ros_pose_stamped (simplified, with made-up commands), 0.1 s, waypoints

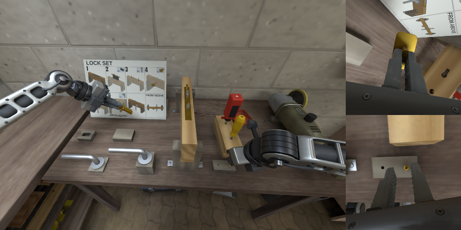R 361 -212 896, 34 6 -94, 17 -99 0, 23. L 554 258 974, 34 -58 -74, 39 -63 67, 7. Base. Head 2 44. Camera 122 3 1343, 72 2 -69, 3 -100 0
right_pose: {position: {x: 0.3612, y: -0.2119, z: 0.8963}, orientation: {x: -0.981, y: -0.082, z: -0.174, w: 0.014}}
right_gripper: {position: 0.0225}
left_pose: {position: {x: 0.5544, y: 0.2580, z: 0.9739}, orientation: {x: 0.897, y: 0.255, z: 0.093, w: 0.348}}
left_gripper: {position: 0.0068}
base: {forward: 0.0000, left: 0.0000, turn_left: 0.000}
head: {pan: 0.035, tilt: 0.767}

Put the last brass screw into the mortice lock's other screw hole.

right_pose: {position: {x: 0.3592, y: -0.2121, z: 0.8802}, orientation: {x: -0.981, y: -0.081, z: -0.174, w: 0.014}}
left_pose: {position: {x: 0.5652, y: 0.2231, z: 0.9807}, orientation: {x: 0.889, y: 0.129, z: 0.088, w: 0.430}}
left_gripper: {position: 0.0000}
base: {forward: 0.0002, left: -0.0001, turn_left: 0.000}
head: {pan: 0.029, tilt: 0.765}
